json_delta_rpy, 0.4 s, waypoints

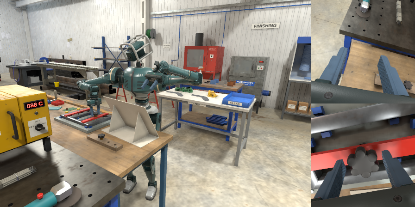R 315 -262 93, 1 1 -100, -98 21 0, 58. L 535 290 396, 83 -17 -53, -19 -98 2, 49. Base. Camera 1540 701 619, -90 -32 -28, -34 94 2

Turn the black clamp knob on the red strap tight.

{"right": {"position": {"x": 0.7, "y": -1.6, "z": 0.0}, "rotation": {"roll": -0.5, "pitch": -0.1, "yaw": 51.2}}, "left": {"position": {"x": -0.3, "y": 0.0, "z": 0.2}}}
